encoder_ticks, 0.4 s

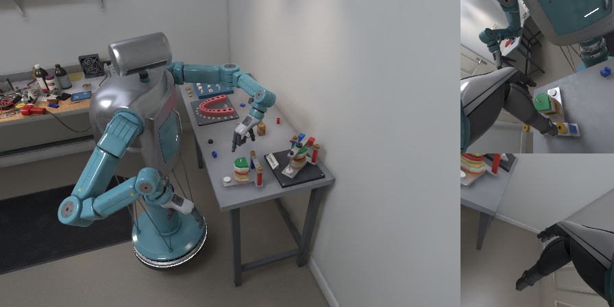R joints -26 47 44 144 58 -86 19, 318 -395 112, -9 0 -100, 100 0 -9, 96, tips 15 -12 123, 21 106 124, 4 106 125. L joints 97 11 -86 66 123 -84 -77, 479 -14 175, 0 0 -100, 66 75 0, 69, tips 15 11 123, 16 -102 125, 6 -44 77. Torso joints 269. Base. Camera 621 -992 963, -15 75 -65, 98 17 -4
1748,2588,2546,3684,2706,1068,2260,96,15,-12,123,21,106,124,4,106,125,3152,2168,1071,2802,3443,1098,1174,69,15,11,123,16,-102,125,6,-44,77,269,0,0,2048

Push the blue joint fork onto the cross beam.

1748,2588,2546,3684,2706,1068,2260,96,15,-12,123,21,106,124,4,106,125,3145,2175,1071,2819,3441,1091,1160,57,15,-1,125,15,-95,125,6,-43,75,269,0,0,2048
